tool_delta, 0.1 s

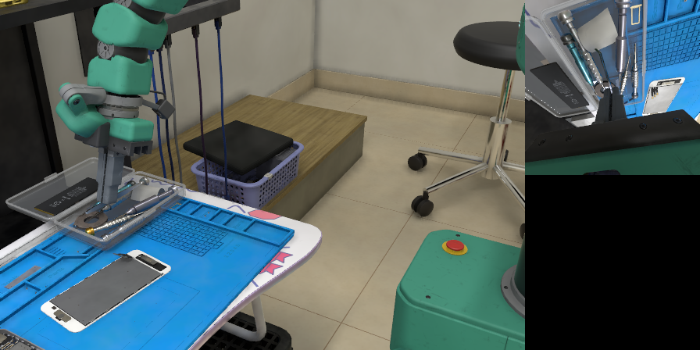R -238 411 730, -18 95 -26, 85 1 -53, 2. Camera 879, -1 46 89, 100 1 0

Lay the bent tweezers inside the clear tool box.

R502501504500500500502
